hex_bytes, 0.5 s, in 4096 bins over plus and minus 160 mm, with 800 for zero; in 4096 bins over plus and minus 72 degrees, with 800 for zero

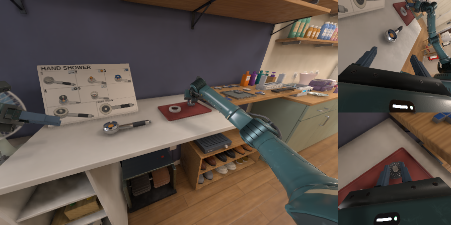R 148 259 702, 4 63 78, 100 -1 -4, 28. L -377 193 321, 75 48 46, 66 -47 -58, 92. Base. Head -20 26. Camera 304, 0 45 90, 100 0 0

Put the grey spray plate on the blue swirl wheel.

7DE7FD853800800800E3F80080080080080080029E800800800800800
